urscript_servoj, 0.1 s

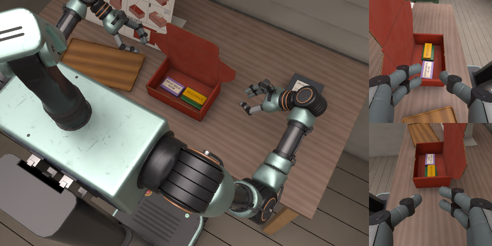R joints 13 22 91 72 -98 11, 483 -187 993, 1 77 -64, 100 -1 0, 26, tips 0 -22 146, 12 21 146, -12 21 146. L joints 13 31 91 81 -98 10, 475 237 1013, 0 -76 -65, -100 1 -1, 27, tips 0 23 145, 12 -22 146, -12 -22 146. Torso joints 832. Base. Camera -64 -346 2030, 32 26 -91, 52 -85 -6
servoj([0.2248, 0.3808, 1.5831, 1.2652, -1.7098, 0.1898]) # right
rq_move(202) # right
set_thumb([0.000, -0.022, 0.146]) # right
set_index([0.012, 0.021, 0.146]) # right
set_middle([-0.012, 0.021, 0.146]) # right
servoj([0.2237, 0.5340, 1.5811, 1.4114, -1.7164, 0.1685]) # left
rq_move(200) # left
set_thumb([0.000, 0.023, 0.145]) # left
set_index([0.012, -0.022, 0.146]) # left
set_middle([-0.012, -0.022, 0.146]) # left
set_torso([0.832])
set_base([0.000, 0.000, 0.0000])

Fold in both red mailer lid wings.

servoj([0.2167, 0.3874, 1.5953, 1.2719, -1.7073, 0.1936]) # right
rq_move(201) # right
set_thumb([0.000, -0.023, 0.146]) # right
set_index([0.012, 0.021, 0.147]) # right
set_middle([-0.012, 0.021, 0.147]) # right
servoj([0.2148, 0.5396, 1.5959, 1.4183, -1.7118, 0.1735]) # left
set_index([0.012, -0.021, 0.146]) # left
set_base([0.039, 0.033, 0.0012])
